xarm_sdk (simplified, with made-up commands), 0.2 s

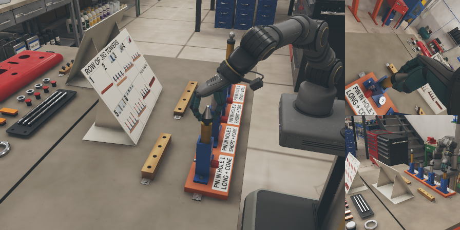R 405 481 1095, 0 1 -100, 97 26 1, 25, tips 12 18 104, 18 56 105, 4 55 106. Base. Camera 308 1136 1521, 23 -81 -54, -96 -27 0
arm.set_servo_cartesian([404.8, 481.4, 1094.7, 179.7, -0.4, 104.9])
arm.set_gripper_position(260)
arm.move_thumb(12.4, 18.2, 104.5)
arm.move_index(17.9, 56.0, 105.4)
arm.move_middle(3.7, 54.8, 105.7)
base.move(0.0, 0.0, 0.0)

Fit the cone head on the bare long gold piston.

arm.set_servo_cartesian([404.7, 481.2, 1094.4, 179.7, -0.4, 104.9])
arm.set_gripper_position(102)
arm.move_thumb(14.4, 39.3, 98.5)
arm.move_index(17.0, 40.8, 100.6)
arm.move_middle(3.5, 46.8, 102.4)
base.move(0.1, -0.2, 0.0)
